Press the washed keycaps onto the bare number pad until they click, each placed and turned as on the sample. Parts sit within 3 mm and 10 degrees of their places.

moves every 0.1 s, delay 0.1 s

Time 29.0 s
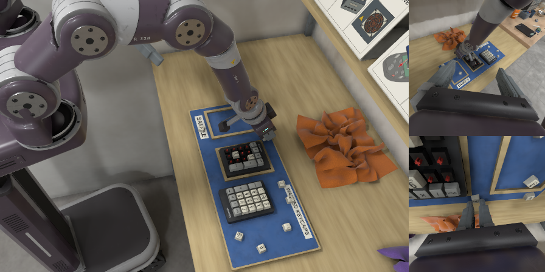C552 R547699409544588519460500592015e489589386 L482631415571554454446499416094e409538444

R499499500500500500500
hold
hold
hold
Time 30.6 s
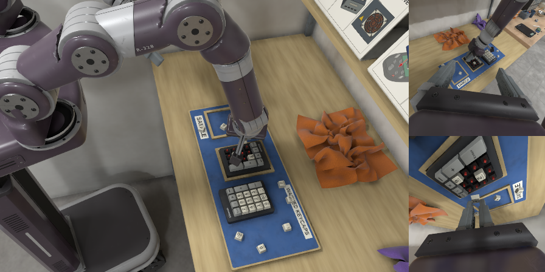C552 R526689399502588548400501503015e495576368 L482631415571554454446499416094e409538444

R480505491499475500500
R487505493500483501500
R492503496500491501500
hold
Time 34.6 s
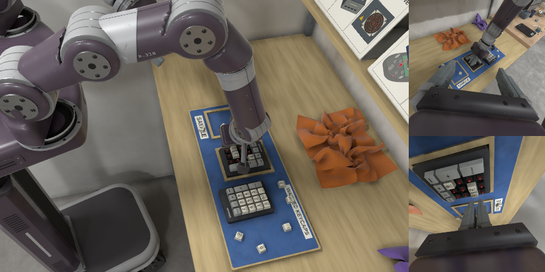C552 R518690399494588547401501484024e495576369 L483631415571554454446499416094e409538444

R474493527499517500500
R471496529499517500500
R469500530498518500500
R470504529498518501500
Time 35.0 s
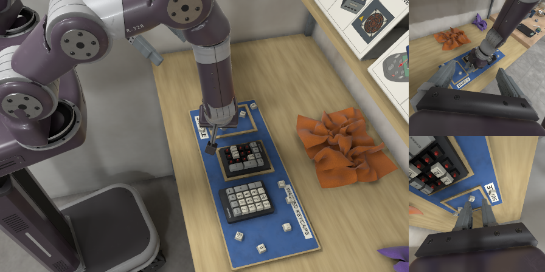C552 R505689412507590544401501513024e488570380 L482631415571554454446499416094e409538444

R476508522499514501500
R484509515500509500500
R492506508500505500500
hold
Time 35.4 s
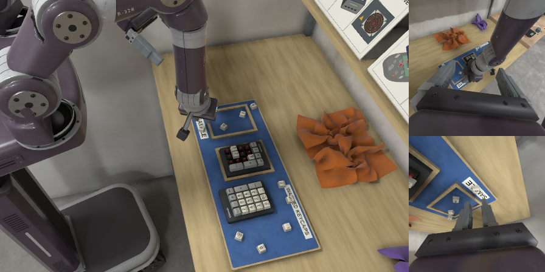C552 R499692418511590542403501525024e484572389 L482631415571554454446499416094e409538444

hold
R499499499
R499501499
R499508499500504499500
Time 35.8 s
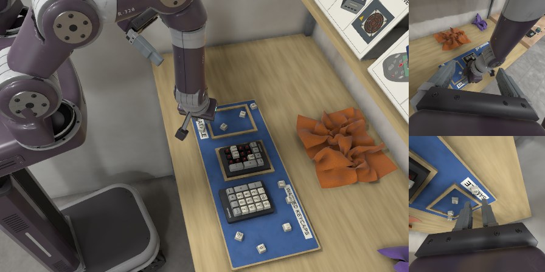C552 R499693418511590542403500525024e484573389 L482631415571554454446499416094e409538444

R500515499500508499500
R500515500500506500500
R499511500
R498505499
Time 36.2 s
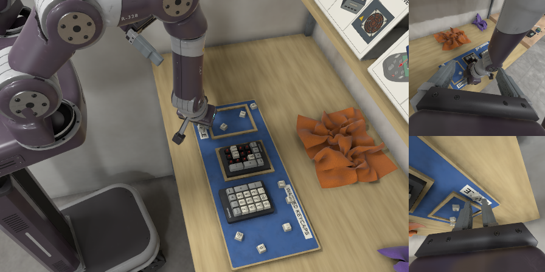C552 R499699418514590541405500533024e485578390 L482631415571554454446499416094e409538444

R499501500
R500500500
hold
R499499500
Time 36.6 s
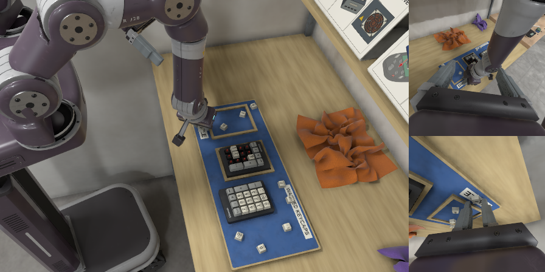C552 R499700417515590541405500532024e485579390 L482631415571554454446499416094e409538444

R499499500500500500488
hold
hold
R499499500
R499499500500500500496
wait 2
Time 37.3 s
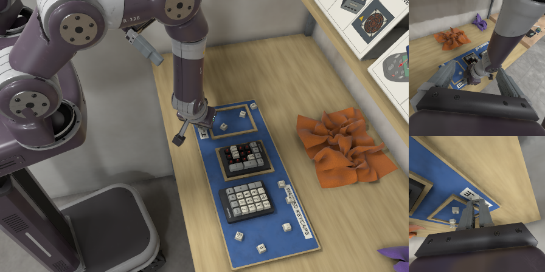C552 R499700418514590541405500532015e485579390 L482631415571554454446499416094e409538444

R502488498500507499500
R506478495500515499500
R511475492500524500500
R515478489500531500500
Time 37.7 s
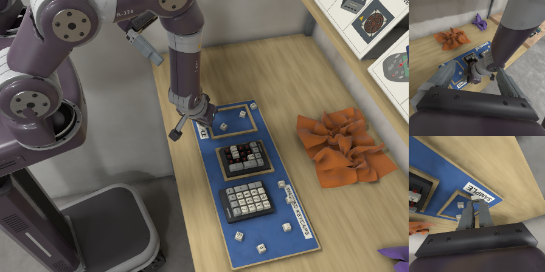C552 R502692415523590537414501551015e481572390 L482631415571554454446499416094e409538444

R518486487500534500500
R518493487500535500500
R517496486500534500500
R516497486499534499500
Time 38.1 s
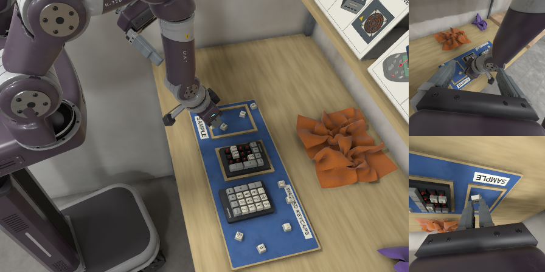C552 R511688409539590520456499590015e478569391 L482631415571554454446499416094e409538444

R516498486499535499500
R515498485499535500500
R515498485500534500500
R514499485500535499500
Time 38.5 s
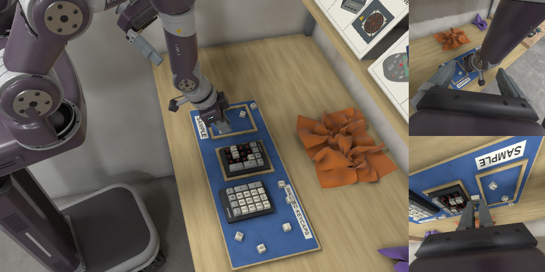C552 R517688404544590501500499600015e478569395 L482631415571554454446499416094e409538444

R514500485499535499500
R514501485499534500500
R513501485499534500500
R512501485499535500500
